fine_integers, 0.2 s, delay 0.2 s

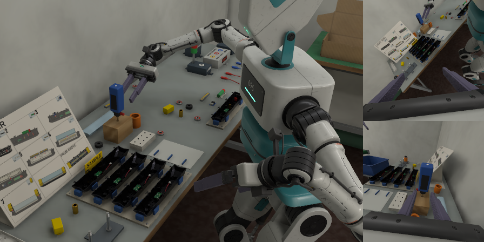R 517 -389 146, 56 71 -42, 78 -62 0, 45. L 350 381 288, 41 -62 -67, -91 -24 -34, 128. Base. Camera 641 1219 1009, -18 -84 -52, -98 20 3
51716,-38901,14570,-20813,-10085,-13298,4491,35014,38092,28780,20068,-17991,11672,12800,0,0,0

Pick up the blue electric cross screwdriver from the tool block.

53996,-35905,14158,-20907,-9981,-13349,6177,35016,38082,28770,20067,-17994,11668,12800,-8,6,-1
